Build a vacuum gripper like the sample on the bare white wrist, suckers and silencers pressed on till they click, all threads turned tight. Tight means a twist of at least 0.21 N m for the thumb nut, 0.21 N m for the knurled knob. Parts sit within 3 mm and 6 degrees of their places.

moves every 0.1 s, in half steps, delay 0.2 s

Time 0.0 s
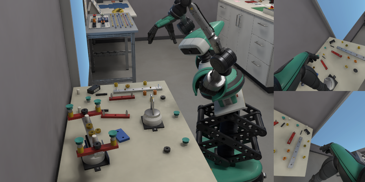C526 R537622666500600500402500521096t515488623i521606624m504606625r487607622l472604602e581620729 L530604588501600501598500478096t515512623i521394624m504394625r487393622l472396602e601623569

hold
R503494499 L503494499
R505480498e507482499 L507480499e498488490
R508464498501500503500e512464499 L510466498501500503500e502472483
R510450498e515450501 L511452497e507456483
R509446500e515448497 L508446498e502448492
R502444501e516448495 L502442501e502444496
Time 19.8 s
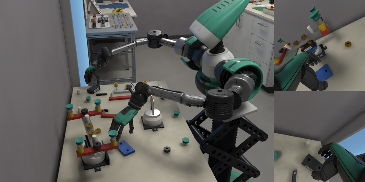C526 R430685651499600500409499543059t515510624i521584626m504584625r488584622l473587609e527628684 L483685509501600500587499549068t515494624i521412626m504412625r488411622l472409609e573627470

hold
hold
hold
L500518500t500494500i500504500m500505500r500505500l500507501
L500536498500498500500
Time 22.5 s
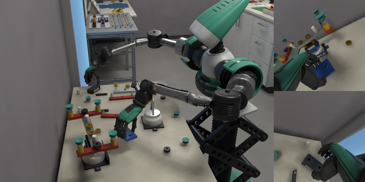C526 R430685651500600500409499543059t515510624i521584626m504584625r488584622l473587609e527628684 L488679511500600500589500546046t516484624i521423626m504423626r487424622l472426609e577626468

L551440575500520498500e493470512
L551442577500520500500e493466512
L553446580500520500500
L555448580500520498500
L555450580500520498500
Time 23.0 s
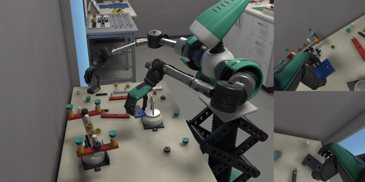C526 R430686651500600500409499543059t515510624i521584626m504584625r488584622l473587609e527629684 L500664530500600500595500531046t516484624i521423626m504423626r487424622l472426609e577619469

L553454580500520500500
L551464575500520500500t500470493i499516497
L546476569502518498500e482472527
L537498552502512498500e485484519
L526518536500508500500e485496515
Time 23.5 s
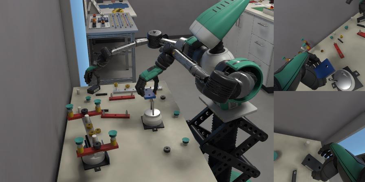C526 R430685651499600500409499543059t515510624i521584626m504584625r488584622l473587609e527629684 L513653551500600499599500513046t516484624i521422625m504423626r487424622l472426609e572612475

L513532519
L504530506
L500518502502502498500
L500506500
L502500500500500500500
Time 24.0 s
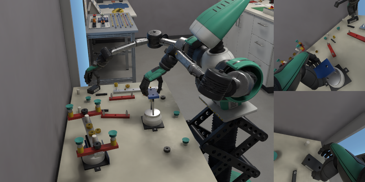C526 R430686651500600500409499543059t515510624i521584626m504584625r488584622l473587609e527628684 L517658558501600500600499508046t515484624i521422625m504423626r487424622l472426609e568611478

L502498500
hold
Lt499470493r501504499
hold
L500500498500502500500
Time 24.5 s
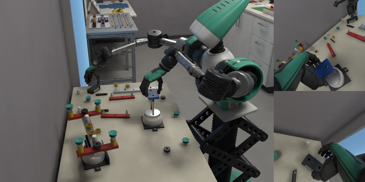C526 R430685651499600500409499543059t515510624i521584626m504584625r488584622l473587609e527628684 L517658558501600500600499508046t515484624i520422625m504423626r487424622l472426609e568612478

L502504498500506500500
L502508498
L500508498
L500508500
L500508500
